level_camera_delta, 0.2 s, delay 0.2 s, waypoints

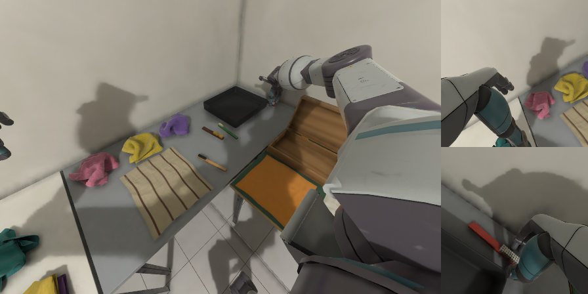R 385 582 969, -1 100 -1, 66 1 75, 40, tips 21 28 153, 30 88 154, 6 88 155. L -501 229 243, 0 100 0, 71 0 -71, 119, tips 22 14 152, 30 -130 154, 6 -130 154. Base. Head -45 48. Camera 1407, 0 74 67, 100 0 0

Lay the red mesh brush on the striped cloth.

R500504500501501500499t501500500i500500500m500500500 L500501500500500500500 B500500500
